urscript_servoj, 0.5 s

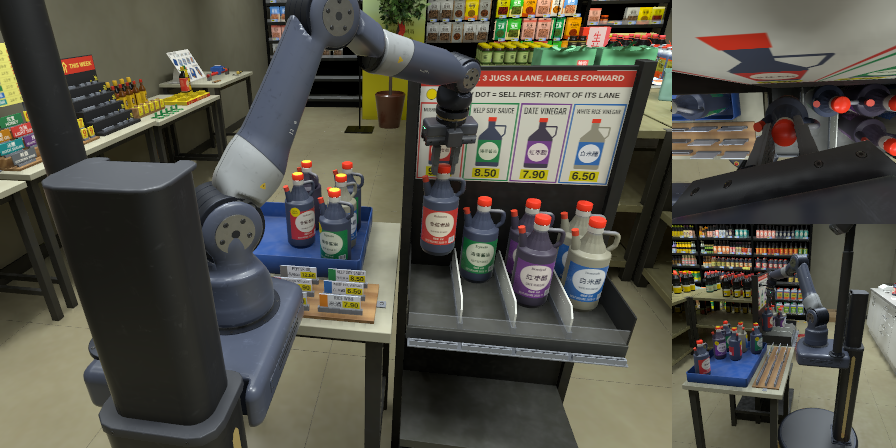R joints 48 39 66 11 70 -66, 456 -378 300, 20 5 -98, 25 -97 1, 29. Torso joints 575. Base. Camera -561 -304 642, 89 16 -44, 17 -99 -2
servoj([0.8338, 0.6764, 1.1461, 0.1881, 1.2242, -1.1444])
rq_move(187)
set_torso([0.575])
set_base([0.000, 0.000, 0.0000])

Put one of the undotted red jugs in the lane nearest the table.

servoj([0.8033, 0.7642, 1.1595, 0.2054, 1.1329, -1.1625])
rq_move(254)
